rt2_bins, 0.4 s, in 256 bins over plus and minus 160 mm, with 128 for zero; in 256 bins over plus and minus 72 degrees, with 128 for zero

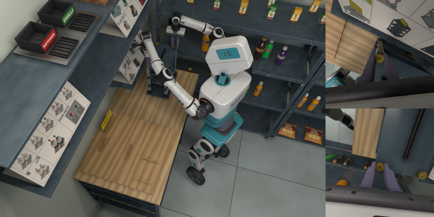R 569 -105 334, 0 0 -100, 86 51 0, 24. L 582 166 334, 0 0 -100, 87 -49 0, 24. Base. Camera -399 1019 1727, 39 -39 -83, -72 -69 -1

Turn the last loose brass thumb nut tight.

0 127 128 128 128 128 44 255 128 128 128 128 128 45 255 128 128 128
